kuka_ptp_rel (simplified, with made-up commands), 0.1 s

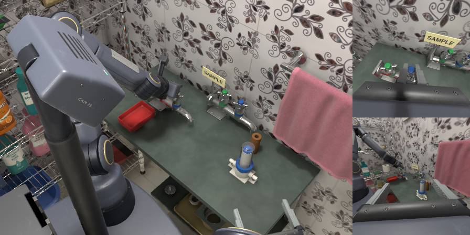R joints 49 4 -2 133 60 88 26, 310 -210 294, 45 89 -7, 89 -44 6, 110. L joints 52 19 40 129 44 -36 119, 480 364 170, 72 30 -63, 38 -93 0, 17. Torso joints 499. Base. Camera -113 -440 1123, 39 53 -75, 80 -60 0

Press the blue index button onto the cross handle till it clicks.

L: PTP_REL {A1 0.00, A2 0.14, A3 -0.03, A4 0.02, A5 -0.17, A6 -0.11, A7 0.10}
L: GRIP(0.0)
